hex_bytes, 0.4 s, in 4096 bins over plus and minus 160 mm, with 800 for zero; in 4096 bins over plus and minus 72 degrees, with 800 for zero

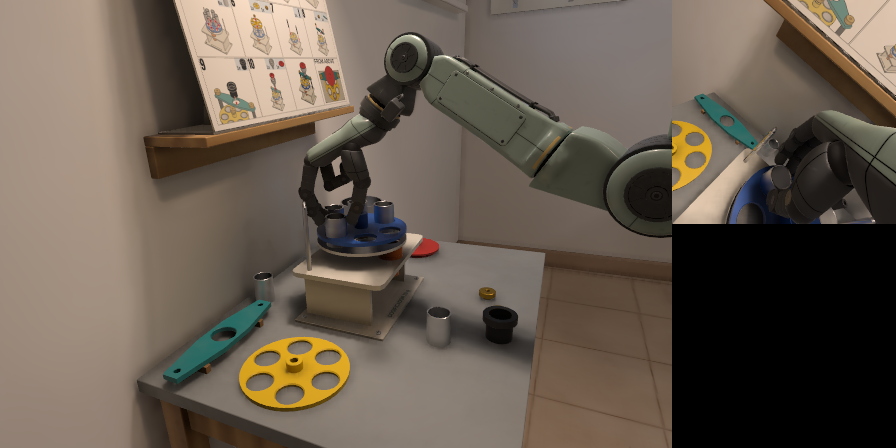R -12 219 693, -1 100 1, -95 -1 33, 33, tips 19 30 148, 31 83 150, 8 82 150, -14 51 68. Camera 397, -2 32 95, 100 6 0

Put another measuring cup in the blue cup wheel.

80F7C66FC8008007E3AC07FE7DD7FF8008188008008258008007F885F
